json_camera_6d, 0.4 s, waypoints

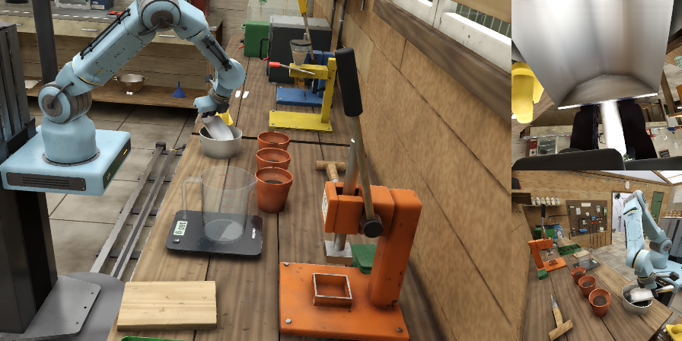R -154 -181 1604, -39 59 70, -74 26 -63, 17. Camera 668, 7 -89 -45
{"arm": {"position": [-0.154, -0.181, 1.604], "rotation": [0.553, 0.763, -0.335, -0.736, 0.258, -0.627], "gripper": 0.017}}

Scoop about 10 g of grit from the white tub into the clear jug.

{"arm": {"position": [-0.158, -0.195, 1.602], "rotation": [0.577, 0.722, -0.382, -0.736, 0.256, -0.627], "gripper": 0.000}}
